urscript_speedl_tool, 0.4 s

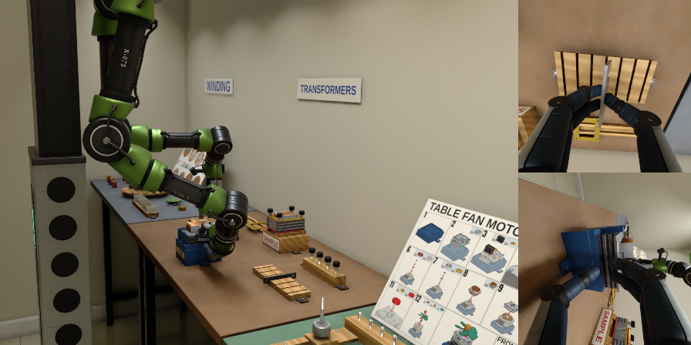R -144 444 1386, -42 30 85, -13 -95 27, 13, tips 0 -16 145, 12 14 147, -12 14 147. L -157 410 1733, 0 100 0, -44 0 90, 0, tips 0 6 144, 12 -9 146, -12 -9 146. Base. Camera 1340, 0 17 98, 100 -2 0

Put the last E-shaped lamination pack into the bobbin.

speedl(in_tool([0.001, 0.004, 0.008, 0.00, 0.00, 0.00]), a=5) # right
rq_move(229) # right
set_thumb([0.000, 0.000, 0.000]) # right
set_index([0.000, 0.000, 0.000]) # right
set_middle([0.000, 0.000, 0.000]) # right
speedl(in_tool([0.000, 0.000, -0.068, 0.00, -0.01, 0.00]), a=5) # left
rq_move(255) # left
set_thumb([0.000, 0.000, 0.000]) # left
set_index([0.000, 0.000, 0.000]) # left
set_middle([0.000, 0.000, 0.000]) # left
set_base([0.000, 0.000, 0.000])
